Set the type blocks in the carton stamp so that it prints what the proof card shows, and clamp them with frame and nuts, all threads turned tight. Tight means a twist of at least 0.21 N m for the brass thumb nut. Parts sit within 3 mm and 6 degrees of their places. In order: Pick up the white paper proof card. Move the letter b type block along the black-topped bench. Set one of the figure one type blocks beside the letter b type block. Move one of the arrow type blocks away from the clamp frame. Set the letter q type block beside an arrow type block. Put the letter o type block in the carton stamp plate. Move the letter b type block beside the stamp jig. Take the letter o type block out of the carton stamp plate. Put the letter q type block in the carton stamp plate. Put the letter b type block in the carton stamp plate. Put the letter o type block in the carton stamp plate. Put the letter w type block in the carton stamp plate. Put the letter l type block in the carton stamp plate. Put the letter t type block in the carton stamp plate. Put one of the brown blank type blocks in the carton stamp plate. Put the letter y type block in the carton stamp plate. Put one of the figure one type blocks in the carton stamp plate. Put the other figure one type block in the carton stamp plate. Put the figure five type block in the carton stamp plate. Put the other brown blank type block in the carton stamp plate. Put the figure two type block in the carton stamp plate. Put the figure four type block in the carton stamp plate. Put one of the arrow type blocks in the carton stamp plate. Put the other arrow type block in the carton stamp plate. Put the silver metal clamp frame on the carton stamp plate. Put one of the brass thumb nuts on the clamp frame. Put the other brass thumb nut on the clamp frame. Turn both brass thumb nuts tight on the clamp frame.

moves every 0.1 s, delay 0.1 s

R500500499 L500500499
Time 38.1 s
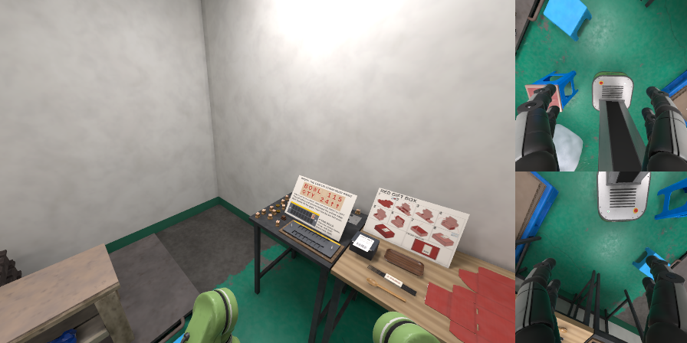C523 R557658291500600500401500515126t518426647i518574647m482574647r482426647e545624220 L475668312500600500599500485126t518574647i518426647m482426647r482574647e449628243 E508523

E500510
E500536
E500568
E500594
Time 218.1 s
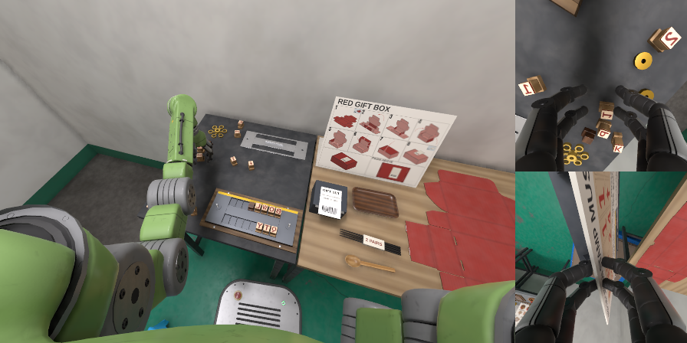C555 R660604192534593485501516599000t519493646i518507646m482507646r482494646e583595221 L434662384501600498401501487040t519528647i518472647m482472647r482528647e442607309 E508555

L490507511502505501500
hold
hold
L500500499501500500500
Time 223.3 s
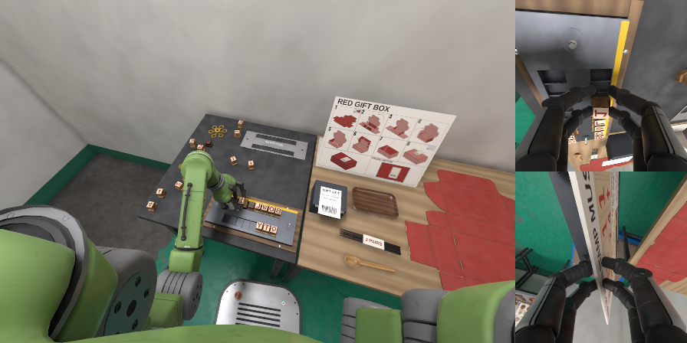C555 R660604193534593485501516599000t519493646i518507646m482507646r482494646e583595222 L478663332534594507526483595016t519516647i518484646m482482647r482518647e449633256 E508555

L500503500501501501500r500488496
L501505500501502502500m500513496
L500505499
L498504497500500502500r500487496
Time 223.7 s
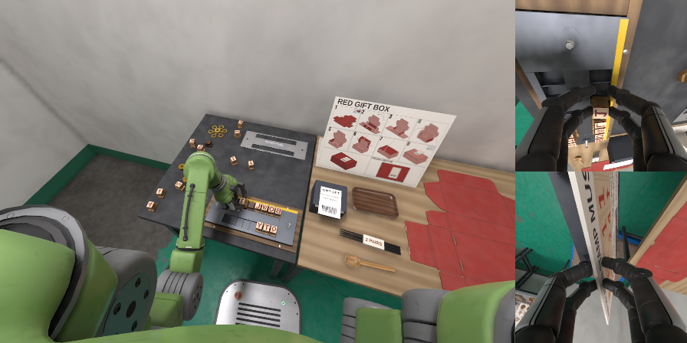C555 R660604193534593485501516599000t518493646i518507646m482507646r482494646e583595222 L479665332533594508528483595016t519516647i518484646m482482647r482518647e449633255 E508555

L499501497502499506500
L501500498502499510500m500514495r500487495
L503501500498500515500r500486495
L505501502494500518500
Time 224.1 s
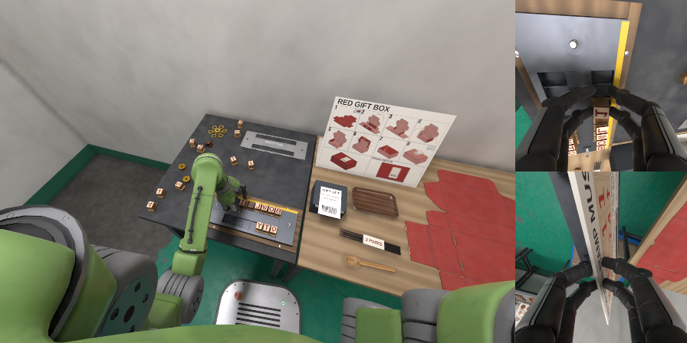C555 R660604193534593485501516599000t518493646i518507646m482507646r482494646e583595222 L479666331522597509528484595016t519516647i518484646m482483647r482518647e449634255 E508555

L505502503493500517500r500485495
L504503503494500513500e510484517
L502501502497500507500r500484494
L501500500m500514495r500484494
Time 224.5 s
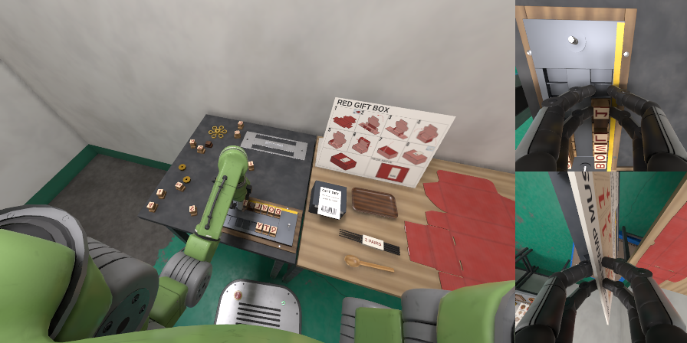C555 R660605192534593485502516599000t518493646i518507646m482507646r482494646e582596222 L481668332499600501530500595016t519516647i518484646m482483647r482518647e453630263 E508555

L500500499500500500500r500484494
Lr500484494
hold
Lr500483494
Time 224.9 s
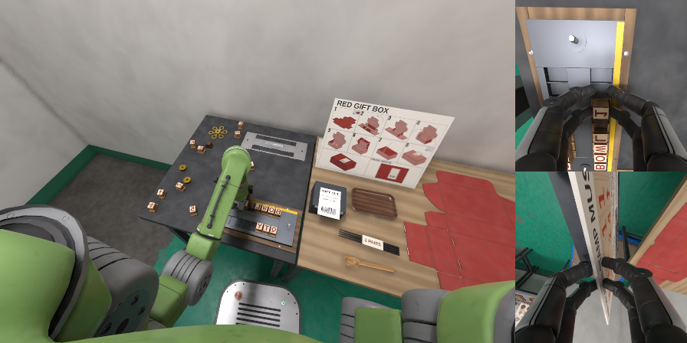C555 R660606193534593485501516599000t518493646i518507646m482507646r482494646e582596222 L481668332498600500530500595016t519516647i518484646m482483647r482517647e454629264 E508555

L499500500t500503500i500497500m500512495r500486494
Lt500509500i500491500m500506495r500493495
Lt500512500i500489500m500501496r500498496
Lt500509500m500499496r500500496
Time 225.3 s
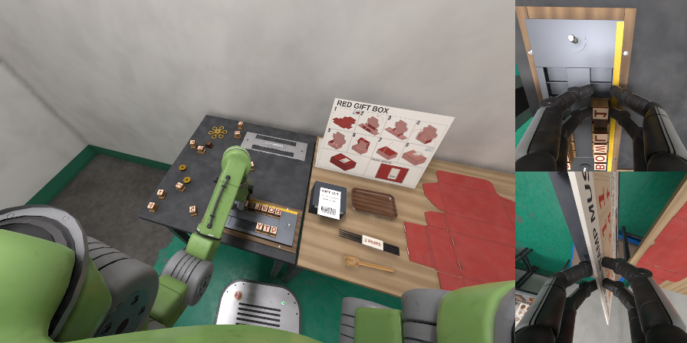C555 R660606193534593485501516599000t518493646i518507646m482507646r482494646e582596222 L481669332498600500530500595026t519521647i518479647m482482646r482517646e454629264 E508555

Lm500498498r500502498
Lm500497499r500503499
Li500499500m500496501r500505501
Lm500494503r500507503
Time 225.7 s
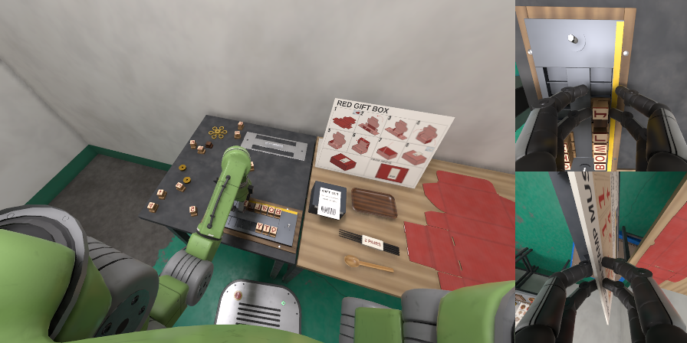C555 R660606193534593485501516599000t518493646i518507646m482507646r482494646e582596222 L481669332498600500530500595039t519528647i518473647m482479643r482520643e454629264 E508555

L499498500m500494503r500507503
L499491500
L498484502500499500500r500503501
L496481516501494498500
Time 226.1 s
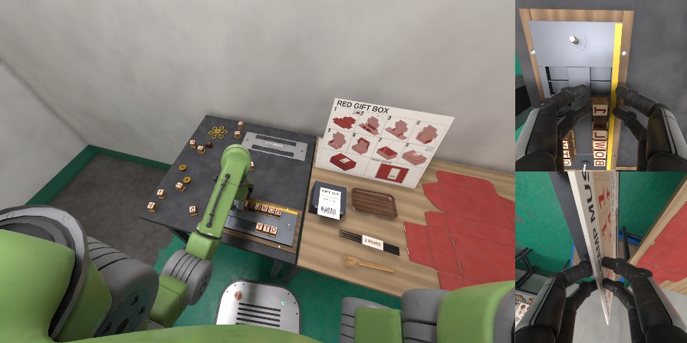C555 R660606193534593485501516599000t518493646i518507646m482507646r482494646e582596222 L481665332498600501530500596039t519528647i518472647m482473646r482527646e454627265 E508555

L494483533502488496500
L491490549502482494500
L489497560502478493500
L489501564501476492500
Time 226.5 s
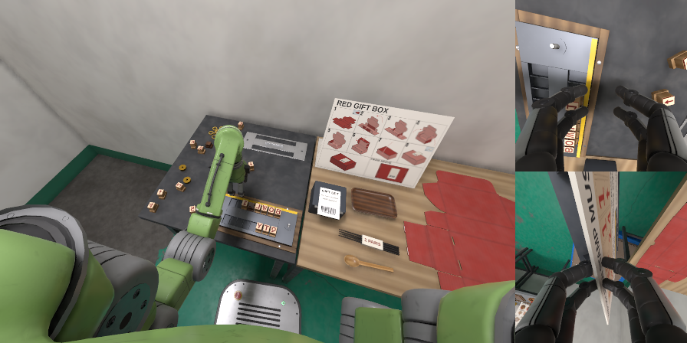C555 R660606193534593485501516599000t518493646i518507646m482507646r482494646e582596222 L479660349504600502509497600039t519528647i518472647m482473646r482528646e456623275 E508555

L489501564501476492500
L489501563502476492500
L489503558502478492500
L491507545502483494500
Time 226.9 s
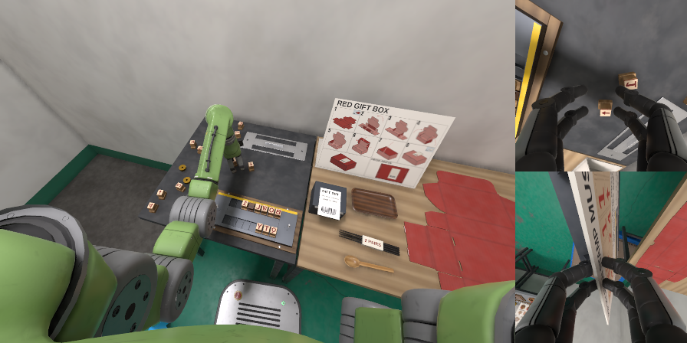C555 R660606192534593485501516599000t518493646i518507646m482507646r482494646e582596221 L476661376515599505474499596039t519528647i518472647m482473646r482528646e456617296 E508555

L493509530502488496500
L497506514502494498500
hold
L499500499
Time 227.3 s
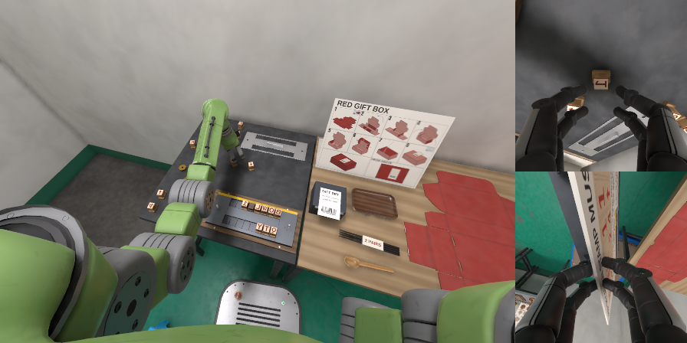C555 R660606192534593485501516599000t518493646i518507646m482507646r482494646e582596221 L474664388519598508460500592039t519528647i518472647m482473646r482528646e454613307 E508555

hold
hold
hold
L499508499500499500500t500499500i500501500r500499500
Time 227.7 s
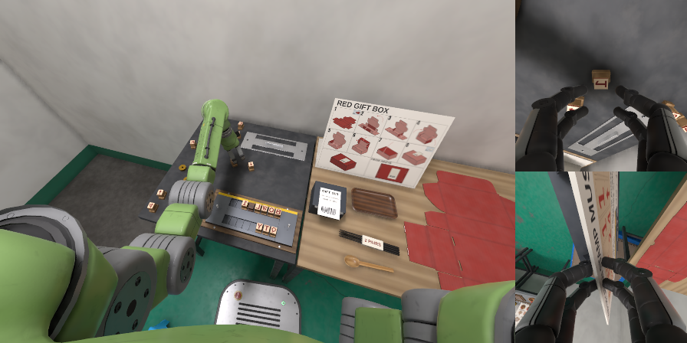C555 R660606192534593485501516599000t518493646i518507646m482507646r482494646e582596221 L474664388519598508460500592039t519528647i518472647m482473646r482528646e454613307 E508555

L499515499500498500500t500493499i500511498m500510498r500490498
L499515499t500498500i500502500m500502500r500498500
L499510499t500495499i500507499m500507499r500493499
L499505499t500500501i500498501m500498501r500501501
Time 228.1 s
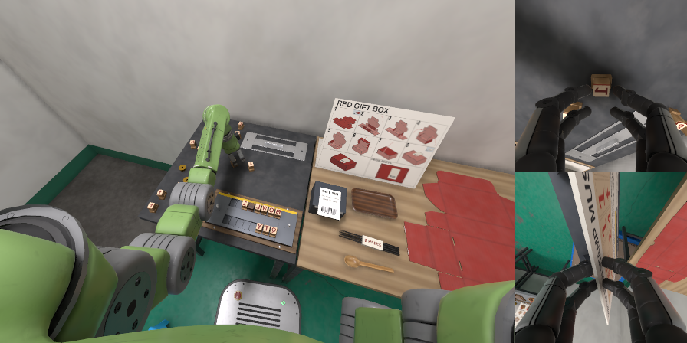C555 R660606192534593485501516599000t518493646i518507646m482507646r482494646e582596221 L474670388518598509458500591030t519524646i518477646m482477646r482523646e454615306 E508555

Lm500499501
Lr500502501
hold
Lt500496500i500503500m500502500r500498500
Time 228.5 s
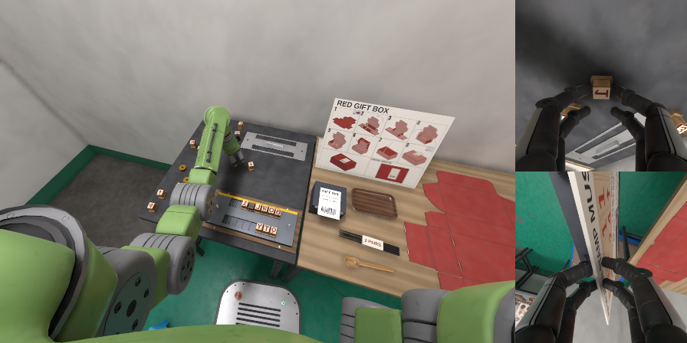C555 R660606192534593485501516599000t518493646i518507646m482507646r482494646e582596221 L474671388518598509458500591031t519524647i518477647m482476647r482523647e454615306 E508555

Lt500494500i500509500m500508500r500492500
Lt500494500i500510500m500510500r500490500
Lt500494500i500505500m500505500r500495500
Lt500499500i500500499m500505500r500495500
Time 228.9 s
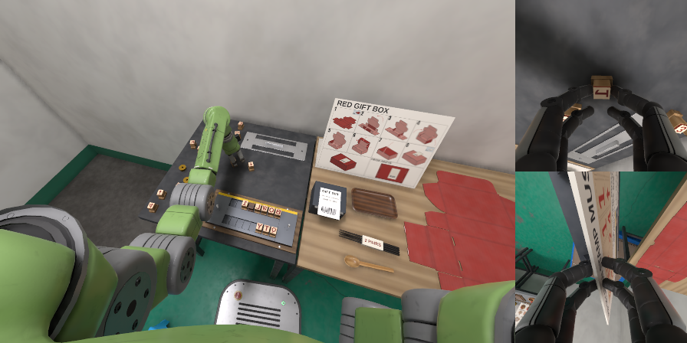C555 R660606192534593485501516599000t518493646i518507646m482507646r482494646e582596221 L474671388518598509458500591021t519519648i518482647m482484647r482516647e454615306 E508555

Lt500493497i500509496m500506497r500494497
Lt500489495i500517493m500513494r500487494
Lt500485494i500523491m500517492r500483492
L499498500m500513494r500487494
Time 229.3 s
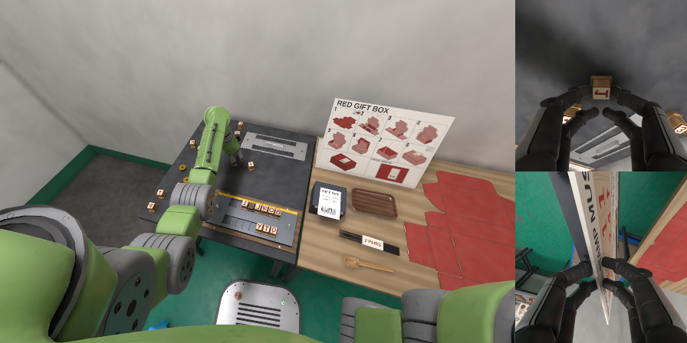C555 R660606192534593485501516599000t518493646i518507646m482507646r482494646e582596221 L474671388518598509458500591019t519517647i518483646m482494642r482506642e454615306 E508555

L499490500t500485494
L498480498500498499500
L498469491498491499500
L498465483496481498500
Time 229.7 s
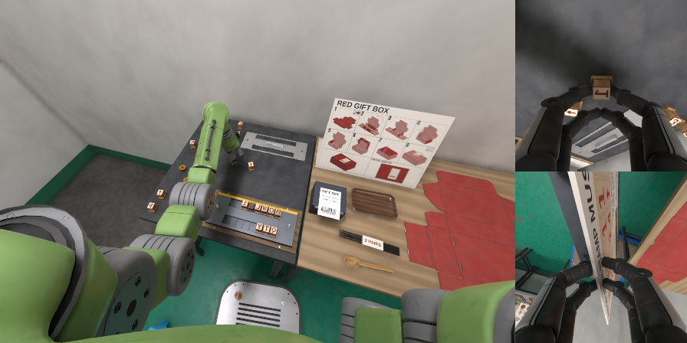C555 R660606192534593485501516599000t518493646i518507646m482507646r482494646e582596221 L474663386519598509453501588018t519517647i518483646m482494642r482506642e454613305 E508555

L498476472494466497500
L497491463492454496500
L497499459490449495500
L497500458490448495500
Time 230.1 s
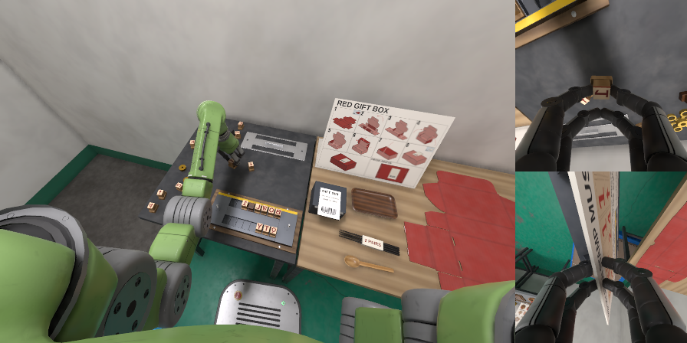C555 R660606192534593485501516599000t518493646i518507646m482507646r482494646e582596221 L473656372518598511411511543018t519517647i518483646m482494642r482506642e453615291 E508555

L498500458490448495500
L498500459491448494500
L497500459491448494500
L497500458491448494500
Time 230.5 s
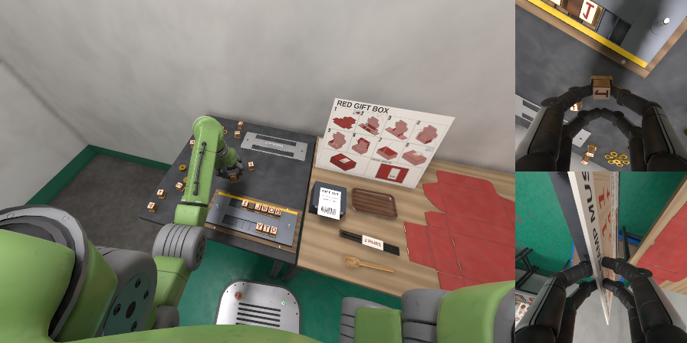C555 R660606193534593485501516599000t518493646i518507646m482507646r482494646e582596222 L472656357517598513405519475018t519517647i518483646m482494642r482506642e452616278 E508555

Rt501525484i500465476 L498501458491448494500e496503461
L497503459491449494500e496508463
L497504465493456494500e496506468
L498507473494466495500e497503474
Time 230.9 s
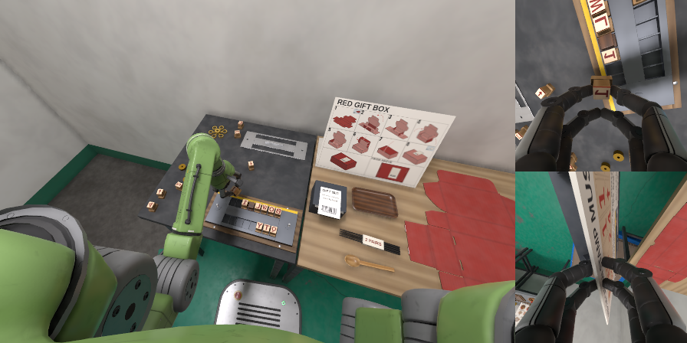C555 R660604193534593485501516599000t519493646i518507646m482507646r482494646e582595222 L471655339516598514451520415018t519517647i518483646m482494642r482506642e450616260 E508555

L500518484496481498500
L502525494498494499500
L501518499
hold
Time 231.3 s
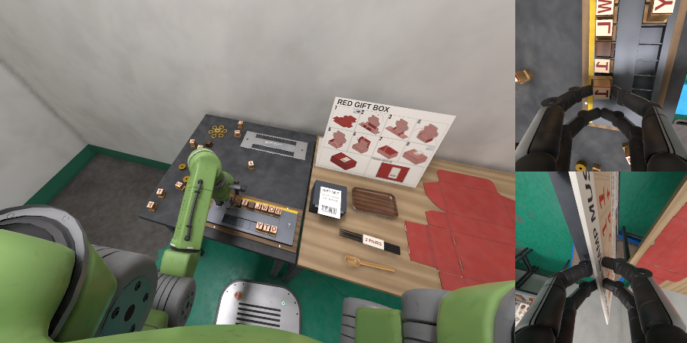C555 R660604193534593485501516599000t519493646i518507646m482507646r482494646e583595222 L472663334516598513474517405018t519517647i518483646m482494642r482506642e449619252 E508555

L499500500500500500500
hold
hold
L499503500
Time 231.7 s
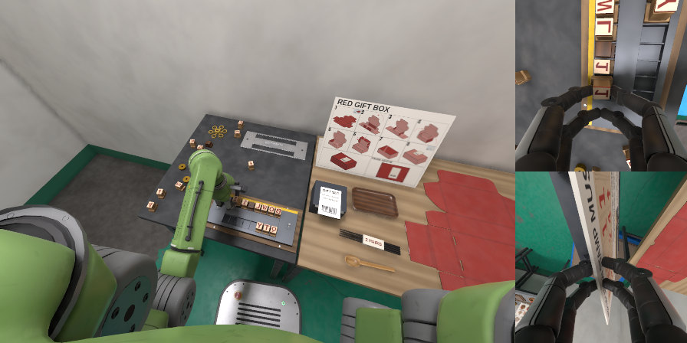C555 R660604193534593485501516599000t519493646i518507646m482507646r482494646e583595222 L472663334515598513474517405018t519517647i518483646m482494642r482506642e449619252 E508555

L499506500
L499506500
L498504498
L499502497502500505500
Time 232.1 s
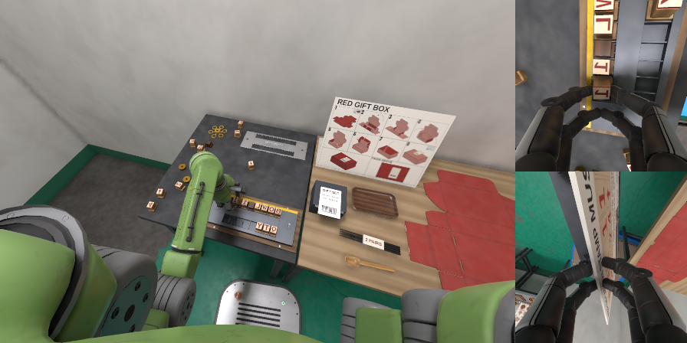C555 R660604193534593485501516599000t519493646i518507646m482507646r482494646e583595222 L472665333515598513474517405018t519517647i518483646m482494642r482506642e449619251 E508555

L501500498502500511500
L503500500498500515500
L504502502494500518500
L505503503493500517500
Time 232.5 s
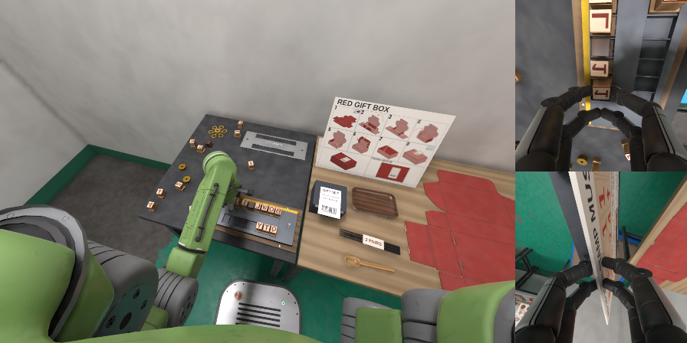C555 R660604193534593485501516599000t519493646i518507646m482507646r482494646e582595222 L473666334498599512471511405018t519517647i518483646m482494642r482506642e449619253 E508555

L504503503494500514500
L503502502497500508500
L501501500
hold
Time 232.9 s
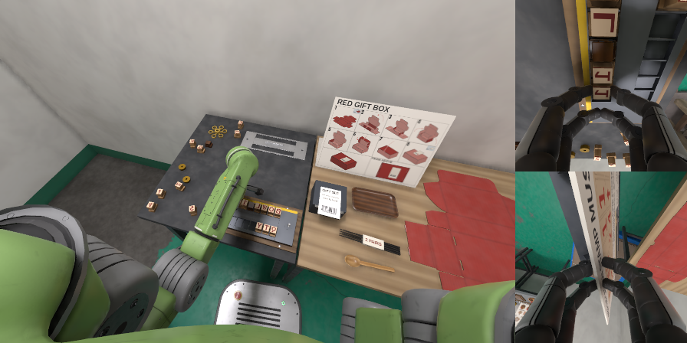C555 R660604193534593485501516599000t519493646i518507646m482507646r482494646e582595222 L475666334481598506470500405018t519517647i518483646m482494642r482506642e454616261 E508555

L499500500
hold
hold
Lt500492497i500511496m500504498r500496498
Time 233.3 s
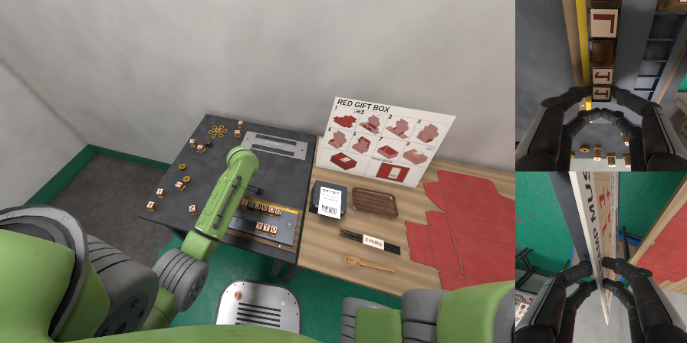C555 R660604193534593485501516599000t519493646i518507646m482507646r482494646e582595222 L475666334481598506470500405018t519517647i518483646m482494642r482506642e454616262 E508555

Lt500499500i500501500m500501500r500499500
Lt500501500i500499500m500499500r500501500
Lt500501500i500498500m500498500r500502500
Lt500502500i500498500m500498500r500502500
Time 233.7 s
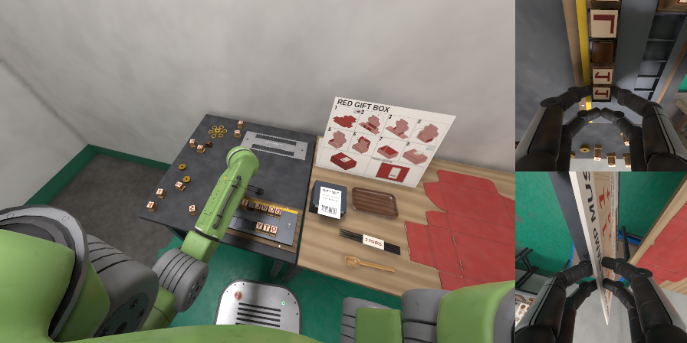C555 R660604193534593485501516599000t519493646i518507646m482507646r482494646e582595222 L475666334481598506470500405022t519519647i518481647m482492643r482507643e454616262 E508555

Lt500502500i500498500m500497500r500503500
Lt500509499i500492500m500487502r500513502
Lm500484503r500517503
Lt500506500m500485503r500516503
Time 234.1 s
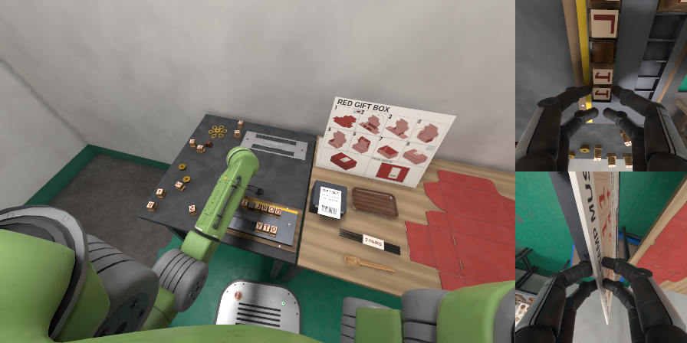C555 R660604193534593485501516599000t519493646i518507646m482507646r482494646e582595222 L475666334481598506470500405035t519526646i518475647m482483644r482517644e454616261 E508555

Lt500502500m500490502
Lr500505501
Lm500497501
L499495500
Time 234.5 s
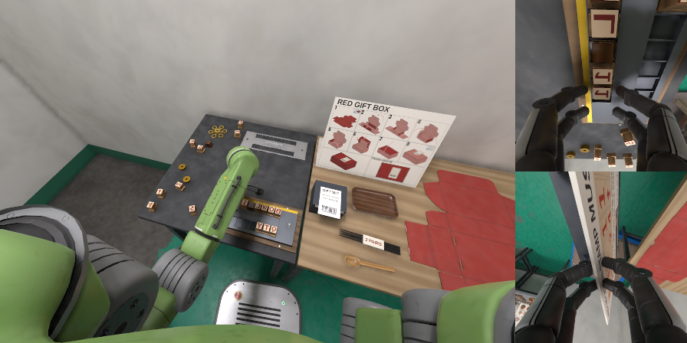C555 R660604193534593485501516599000t519493646i518507646m482507646r482494646e582595222 L475666334481598506470500405039t519528646i518473647m482473646r482527646e454616262 E508555

L499486500r500501500
L489481497499496501500e500493501
L472482494499491503500e497496498
L455487492499485506500e493498494
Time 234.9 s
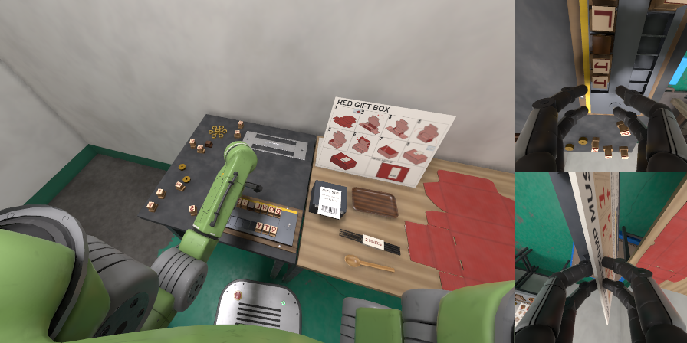C555 R660604193534593485501516599000t519493646i518507646m482507646r482494646e582595222 L469660333479598504477499403040t519528646i518472647m482472647r482528646e453614261 E508555

L442495489499481508500e492499491
L436501488500479510500e492501490
L435504487500478511500e494503491
L444507489501481510500
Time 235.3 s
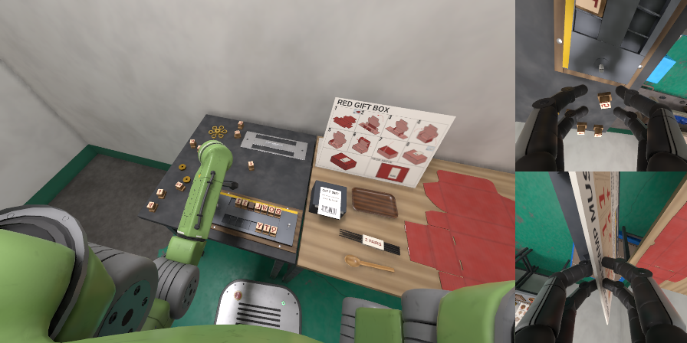C555 R660604193534593485501516599000t519493646i518507646m482507646r482494646e583595222 L443659328466594496507498400040t519528646i518472647m482472647r482528646e450615257 E508555

L459511492501487508500
Rt499525484m501466478r501537472 L475510495501492505500
hold
hold
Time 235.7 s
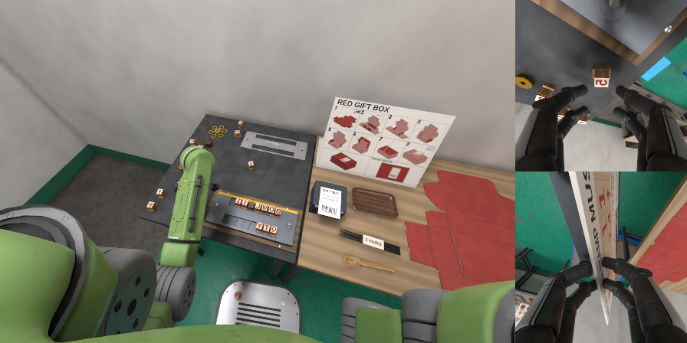C555 R660604193534593485501516599000t518493646i518507646m482507646r482494646e583595222 L431662326461592492521500402040t519528646i518472647m482472647r482528646e449617256 E508555

hold
hold
L498501500
hold
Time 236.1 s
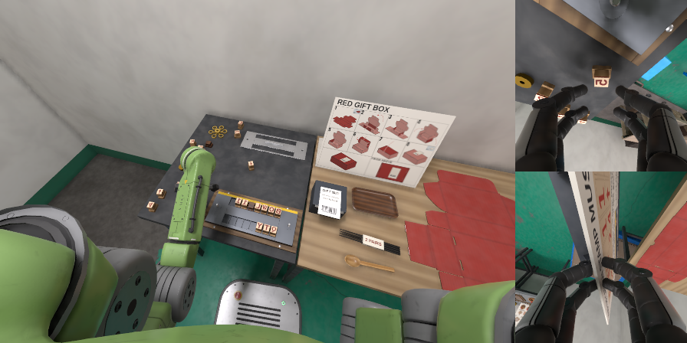C555 R660604193534593485501516599000t518493646i518507646m482507646r482494646e583595222 L431662326460591492521500402040t519528646i518472647m482472647r482528646e449617256 E508555

hold
hold
L499507500t500499500i500501500m500501500
L499515500t500496499i500507498m500507498r500494499
L499515500t500498500i500503500m500503500r500498500
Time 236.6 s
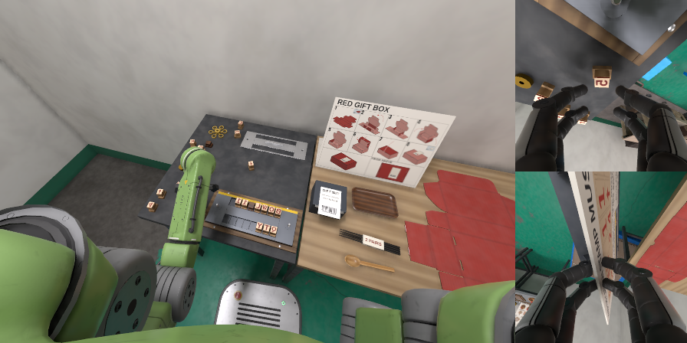C555 R660604193534593485501516599000t518493646i518507646m482507646r482494646e583595222 L431665326460591492521500402039t519528646i518473647m482473647r482528646e449619255 E508555

L499511500t500498500i500504499m500504499r500497500
Lt500493499i500510498m500510498r500491498
Lt499500500i500501500m500501500r500499500
Lt500495499i500507499m500507499r500493499
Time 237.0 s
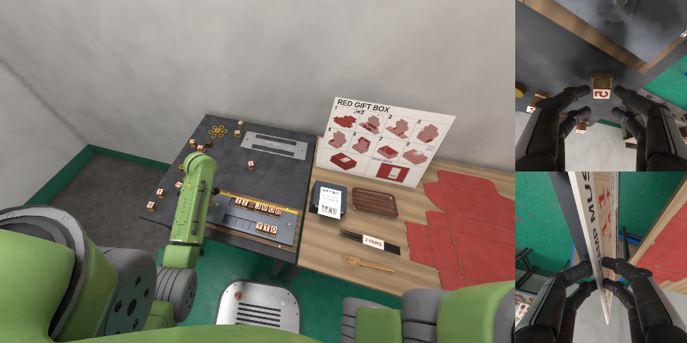C555 R660604193534593485501516599000t518493646i518507646m482507646r482494646e583595222 L431668326460591492521500402030t519524646i518478646m482478646r482523646e449620255 E508555

Lt500502501i500495502m500494502r500504502
Lt500499501i500500501m500500501r500500501
Lt500495501i500503501m500503501r500497501
Lt500490500m500504500
Lt500495500i500505500m500505500r500495500
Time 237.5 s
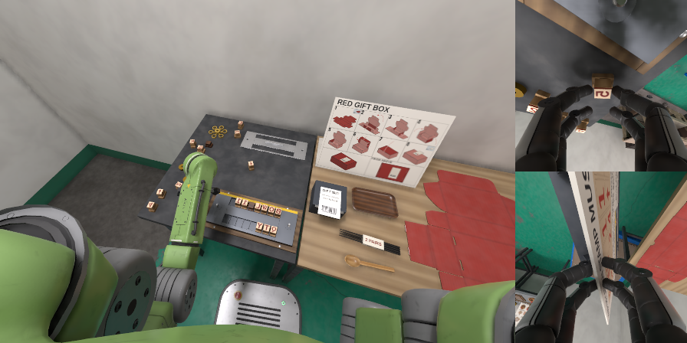C555 R660604193534593485501516599000t518493646i518507646m482507646r482494646e583595222 L431668326460591492521500402022t518520647i518481647m482481647r482520647e449620255 E508555

Lt500501500i500500499m500505500r500495500
Lt500496499i500506498m500504499r500496499
Lt500490496i500513495m500510496r500490496
Lt500484494i500520493m500515493r500484493
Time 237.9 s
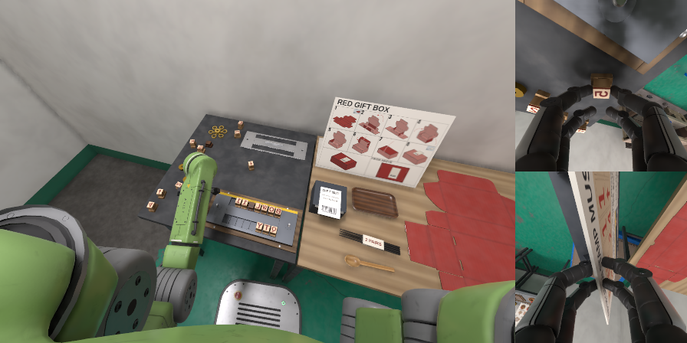C555 R660604193534593485501516599000t518493646i518507646m482507646r482494646e583595222 L431668326460591492521500402021t518518647i518482647m482487646r482514646e449620255 E508555

L499499500t500484494i500522492m500515493r500485493
L499491500i500522491
L500481500t500485494
L505470502500503498500i500522491
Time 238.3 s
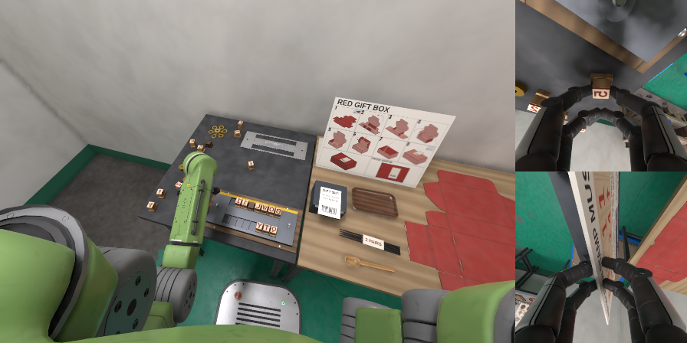C555 R660604193534593485501516599000t518493646i518507646m482507646r482494646e583595222 L431666326460591492521501402018t518516647i518482647m482494643r482506643e449618255 E508555

L512465504501506495500e501487503
L522476506502510492500e501493501
L531490509503514489500e501499499
L535498510504515488500
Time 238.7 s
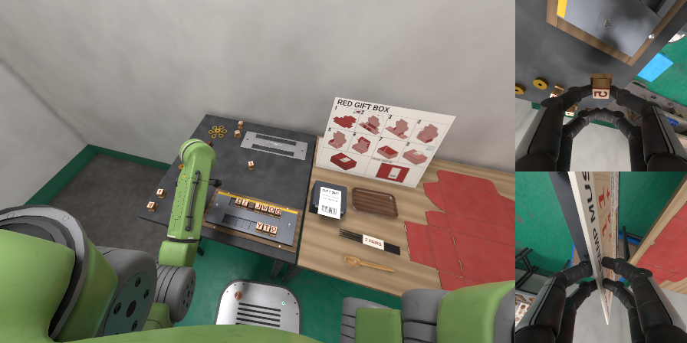C555 R660604193534593485501516599000t518493646i518507646m482507646r482494646e583596222 L440654328468595499509502400018t518516647i518482647m482494643r482506643e449615255 E508555

L536499510505516489500
L536500510506516489500
L535501510507516489500
L530504509506514491500
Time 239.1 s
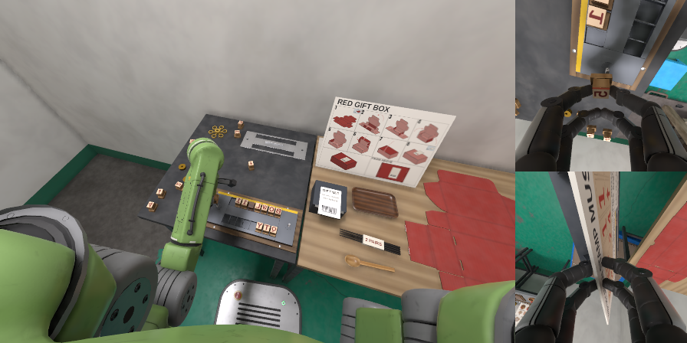C555 R660604193534593485501516599000t518493646i518507646m482507646r482494646e583595222 L456654333485598512486510402018t518516647i518482647m482494643r482506643e449617254 E508555

L523507507505511494500
L514516503503506496500
L505524500
L501518499
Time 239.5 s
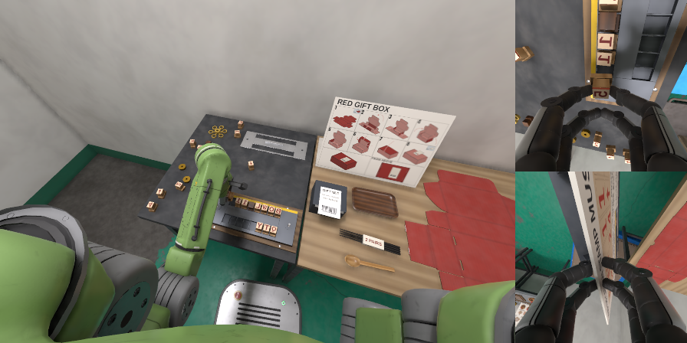C555 R660604193534593485501516599000t518493646i518507646m482507646r482494646e582595222 L466659335494598519474517405018t518516647i518482647m482494643r482506643e449622253 E508555

hold
hold
hold
hold
